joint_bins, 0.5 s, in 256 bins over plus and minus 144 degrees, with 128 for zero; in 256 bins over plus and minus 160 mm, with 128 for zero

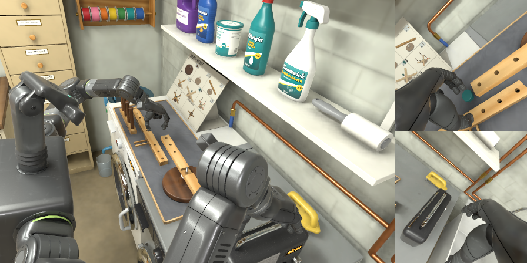R joints 150 68 -91 92 -85 101 -156, 439 -400 333, 0 0 -100, 100 0 0, 96, tips 15 -12 123, 21 106 124, 4 106 125, -13 107 122, -28 104 102. L joints 105 70 -73 122 74 -85 50, 473 289 121, 0 2 -100, -100 2 0, 47, tips 15 -15 124, 24 -77 125, 6 -78 126, -10 -40 66, -21 -40 59. Torso joints 183. Base. Camera 167 -611 762, 41 72 -57, 89 -44 8

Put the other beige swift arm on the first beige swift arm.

128 128 128 128 128 128 128 255 128 128 128 128 128 128 128 128 128 128 128 128 128 128 128 121 139 127 127 127 139 119 126 128 128 128 128 128 128 128 128 128 128 128 128 128 128 128 128 128 128 128
